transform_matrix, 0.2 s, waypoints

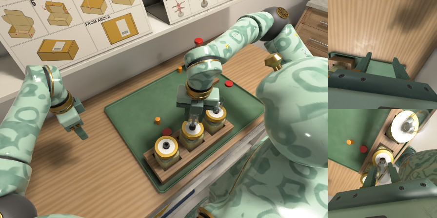R 348 6 198, -1 0 -100, -71 -71 0, 33. L 551 319 180, 0 1 -100, 100 -1 0, 60. Base. Camera 135 260 662, 51 -34 -79, -59 -80 -4
right matrix: 0.705 -0.709 -0.005 0.348 -0.709 -0.705 0.004 0.006 -0.006 0.001 -1.000 0.198; gripper: 0.033
left matrix: 0.006 1.000 0.001 0.551 1.000 -0.006 0.011 0.319 0.011 0.001 -1.000 0.180; gripper: 0.060
base: 0.000 0.000 0.000

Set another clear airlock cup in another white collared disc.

right matrix: 0.697 -0.717 0.002 0.348 -0.717 -0.697 0.009 0.005 -0.005 -0.008 -1.000 0.174; gripper: 0.030
left matrix: 0.005 1.000 0.004 0.551 1.000 -0.006 0.014 0.319 0.014 0.003 -1.000 0.180
